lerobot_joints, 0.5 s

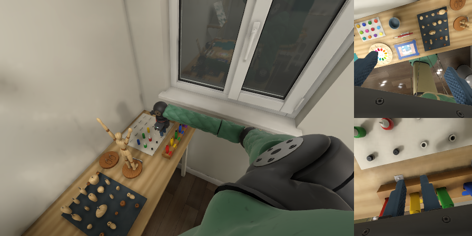R joints 24 45 -35 101 50 -95 4, 704 -365 890, -1 0 -100, 47 -88 -1, 24. L joints 144 61 -115 120 123 -99 56, 564 309 1550, 0 0 -100, 0 -100 0, 110. Torso joints 889. Base. Head -37 43. Camera 128 -49 1652, 58 -43 -69, -60 -80 0
{"right_j1.pos": 24.1, "right_j2.pos": 44.9, "right_j3.pos": -35.4, "right_j4.pos": 100.7, "right_j5.pos": 50.0, "right_j6.pos": -94.5, "right_j7.pos": 4.4, "right_grip.pos": 22, "left_j1.pos": 144.4, "left_j2.pos": 60.9, "left_j3.pos": -114.5, "left_j4.pos": 120.1, "left_j5.pos": 123.2, "left_j6.pos": -98.6, "left_j7.pos": 56.2, "left_grip.pos": 100, "t1.pos": 888.8, "forward.pos": 0.0, "left.pos": 0.0, "turn_left.pos": 0.0, "pan.pos": -36.6, "tilt.pos": 43.5}

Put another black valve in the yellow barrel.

{"right_j1.pos": 25.4, "right_j2.pos": 39.5, "right_j3.pos": -38.6, "right_j4.pos": 95.3, "right_j5.pos": 45.9, "right_j6.pos": -92.2, "right_j7.pos": 4.7, "right_grip.pos": 22, "left_j1.pos": 144.5, "left_j2.pos": 61.1, "left_j3.pos": -114.5, "left_j4.pos": 120.3, "left_j5.pos": 123.3, "left_j6.pos": -98.6, "left_j7.pos": 56.3, "left_grip.pos": 100, "t1.pos": 888.9, "forward.pos": 0.1, "left.pos": 0.0, "turn_left.pos": 0.0, "pan.pos": -36.6, "tilt.pos": 43.5}
